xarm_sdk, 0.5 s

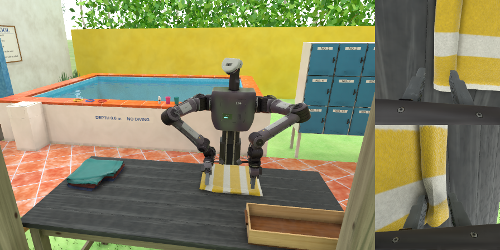R 406 -138 30, 69 0 -72, 72 0 69, 34. L 443 130 77, 0 0 -100, -100 0 0, 37. Base. Camera 1751 -38 898, -93 -15 -34, -16 99 -1
right.set_servo_cartesian([406.1, -137.7, 30.2, 136.1, -0.1, 90.1])
right.set_gripper_position(260)
left.set_servo_cartesian([442.9, 129.9, 76.8, -179.8, -0.1, -89.9])
left.set_gripper_position(286)
base.move(0.0, 0.0, 0.0)

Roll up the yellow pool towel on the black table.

right.set_servo_cartesian([400.5, -138.2, 43.8, 139.0, -0.2, 90.2])
right.set_gripper_position(266)
left.set_servo_cartesian([443.4, 129.4, 76.8, -179.8, -0.1, -89.9])
base.move(0.0, 0.1, 0.0)
